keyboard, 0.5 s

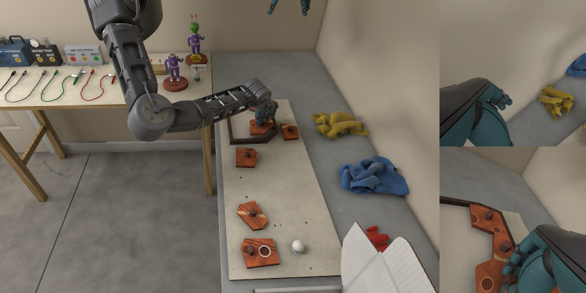R 165 696 833, -2 100 2, 62 0 78, 12, tips 15 28 124, 24 53 125, 6 58 125, -10 43 55. L 233 350 1004, 0 100 0, -100 0 6, 96, tips 15 12 123, 21 -106 124, 4 -106 125, -13 -107 122. Base. Camera 762, 0 71 71, 100 0 0

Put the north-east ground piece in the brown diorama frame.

R> f8 s2 e1 l1 x12
